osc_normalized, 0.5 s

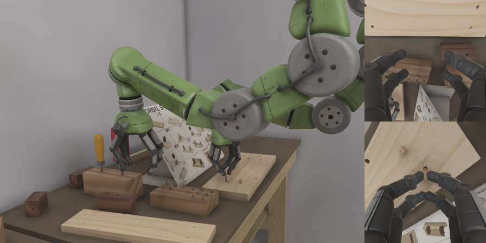R 473 -106 62, 9 -5 -99, 47 88 0, 3, tips 18 -9 147, 18 10 147, -18 6 145, -18 -6 145. L 494 236 161, 6 -13 -99, 92 39 0, 58, tips 18 37 146, 18 -37 147, -18 -36 147, -18 36 147. Base. Camera -170 782 420, 67 -72 -17, -74 -68 -4

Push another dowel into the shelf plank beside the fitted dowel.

[0.004, 0.001, -0.043, 0.000, 0.000, 0.000, 1.00, 0.000, 0.000, 0.000, 0.000, 0.000, 0.000, 0.000, 0.000, 0.000, 0.000, 0.000, 0.000, 0.000, 0.000, 0.000, 0.000, 0.000, 0.000, 0.08, 0.000, 0.000, 0.000, 0.000, 0.000, 0.000, 0.000, 0.000, 0.000, 0.000, 0.000, 0.000, 0.000, 0.000, 0.000]
